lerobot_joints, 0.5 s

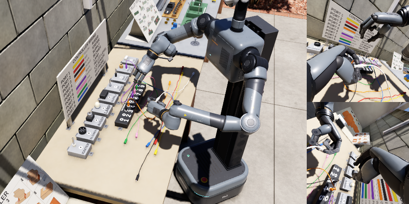R joints 40 42 -40 127 28 -85 21, 560 -72 279, 32 -21 -92, 76 64 11, 25, tips 17 26 124, 25 68 124, 6 67 125, -13 40 67. L joints 27 49 -35 103 122 -46 0, 502 18 187, -47 -79 -39, -82 56 -13, 0, tips 16 -34 107, 25 -55 108, 6 -45 64, -14 -43 57. Torso joints 744. Base. Camera 1090 1214 1361, -32 -67 -66, -91 41 3
{"right_j1.pos": 40.0, "right_j2.pos": 42.1, "right_j3.pos": -39.7, "right_j4.pos": 127.5, "right_j5.pos": 27.9, "right_j6.pos": -84.8, "right_j7.pos": 20.7, "right_grip.pos": 26, "right_thumb_x.pos": 16.6, "right_thumb_y.pos": 26.3, "right_thumb_z.pos": 123.5, "right_index_x.pos": 25.4, "right_index_y.pos": 67.8, "right_index_z.pos": 124.4, "right_middle_x.pos": 5.6, "right_middle_y.pos": 67.3, "right_middle_z.pos": 124.8, "right_ring_x.pos": -13.1, "right_ring_y.pos": 40.3, "right_ring_z.pos": 66.7, "left_j1.pos": 27.3, "left_j2.pos": 49.4, "left_j3.pos": -34.7, "left_j4.pos": 103.1, "left_j5.pos": 122.3, "left_j6.pos": -46.5, "left_j7.pos": 0.0, "left_grip.pos": 0, "left_thumb_x.pos": 16.0, "left_thumb_y.pos": -33.8, "left_thumb_z.pos": 106.9, "left_index_x.pos": 24.7, "left_index_y.pos": -55.5, "left_index_z.pos": 108.5, "left_middle_x.pos": 5.6, "left_middle_y.pos": -44.9, "left_middle_z.pos": 63.7, "left_ring_x.pos": -13.6, "left_ring_y.pos": -42.8, "left_ring_z.pos": 56.5, "t1.pos": 743.9, "forward.pos": 0.0, "left.pos": 0.0, "turn_left.pos": 0.0}

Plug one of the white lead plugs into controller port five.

{"right_j1.pos": 50.2, "right_j2.pos": 38.6, "right_j3.pos": -49.2, "right_j4.pos": 128.6, "right_j5.pos": 24.3, "right_j6.pos": -90.7, "right_j7.pos": 15.2, "right_grip.pos": 26, "right_thumb_x.pos": 16.5, "right_thumb_y.pos": 26.5, "right_thumb_z.pos": 123.5, "right_index_x.pos": 25.6, "right_index_y.pos": 68.1, "right_index_z.pos": 124.4, "right_middle_x.pos": 5.6, "right_middle_y.pos": 67.7, "right_middle_z.pos": 124.4, "right_ring_x.pos": -13.2, "right_ring_y.pos": 40.4, "right_ring_z.pos": 66.2, "left_j1.pos": 32.2, "left_j2.pos": 32.9, "left_j3.pos": -29.3, "left_j4.pos": 81.3, "left_j5.pos": 135.5, "left_j6.pos": -60.4, "left_j7.pos": -8.5, "left_grip.pos": 0, "left_thumb_x.pos": 20.0, "left_thumb_y.pos": -43.8, "left_thumb_z.pos": 101.9, "left_index_x.pos": 23.8, "left_index_y.pos": -46.9, "left_index_z.pos": 103.4, "left_middle_x.pos": 5.6, "left_middle_y.pos": -45.0, "left_middle_z.pos": 64.1, "left_ring_x.pos": -13.4, "left_ring_y.pos": -42.9, "left_ring_z.pos": 56.4, "t1.pos": 742.7, "forward.pos": 0.0, "left.pos": 0.0, "turn_left.pos": 0.0}
